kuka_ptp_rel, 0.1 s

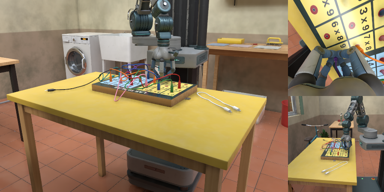R joints 69 -118 24 128 0 28 122, 323 75 52, 0 -1 -100, 28 -96 1, 5, tips 0 -10 153, 8 0 152, 0 15 155, -15 0 155. Torso joints 572. Base. Camera 1447 556 349, -84 -44 -31, -46 89 -1

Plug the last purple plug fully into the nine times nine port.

PTP_REL {A1 0.02, A2 0.00, A3 -0.08, A4 0.03, A5 0.00, A6 0.06, A7 -0.02}
GRIP(0.0)
